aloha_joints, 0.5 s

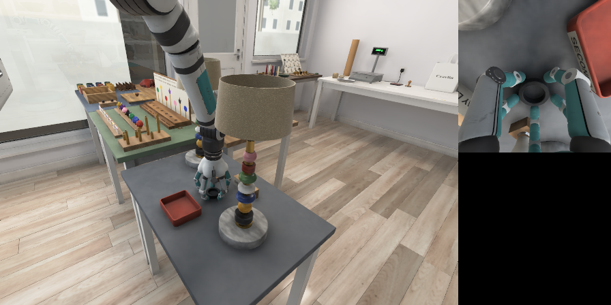R joints -26 85 67 0 28 -70, 580 254 15, 0 0 -100, -10 99 0, 62, tips 0 -39 146, 37 -12 147, 23 31 147, -23 31 146, -36 -12 146. Torso joints 850. Base. Camera 241 -292 528, 53 71 -48, 81 -58 4
[-0.453, 1.490, 1.166, 0.006, 0.488, -1.226, 0.39, 0.000, -0.039, 0.146, 0.037, -0.012, 0.147, 0.023, 0.031, 0.147, -0.023, 0.031, 0.146, -0.036, -0.012, 0.146, 0.850, 0.000, 0.000, 0.000]

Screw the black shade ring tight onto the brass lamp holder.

[-0.453, 1.494, 1.163, 0.001, 0.487, -1.222, 0.28, 0.000, -0.029, 0.146, 0.030, -0.010, 0.147, 0.018, 0.025, 0.146, -0.018, 0.025, 0.146, -0.029, -0.010, 0.146, 0.850, 0.000, 0.000, 0.000]
